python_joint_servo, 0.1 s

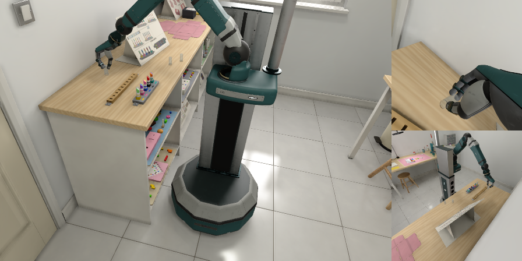R joints 91 36 97 9 1, 65 -630 936, 1 -1 -100, -3 -100 1, 13, tips 16 32 124, 23 60 125, 6 59 125. Torso joints 619. Base. Camera 1166 61 1526, -77 -15 -62, -24 97 6
arm.servo_j([1.588, 0.622, 1.697, 0.164, 0.016])
arm.gripper.move(0.013)
arm.move_thumb(0.016, 0.032, 0.124)
arm.move_index(0.023, 0.060, 0.125)
arm.move_middle(0.006, 0.059, 0.125)
torso.move(0.619)
base.move(0.000, 0.000, 0.000)

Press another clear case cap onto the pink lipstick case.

arm.servo_j([1.590, 0.497, 1.914, 0.079, 0.023])
arm.gripper.move(0.000)
arm.move_thumb(0.016, 0.044, 0.120)
arm.move_index(0.022, 0.053, 0.123)
arm.move_middle(0.006, 0.053, 0.123)
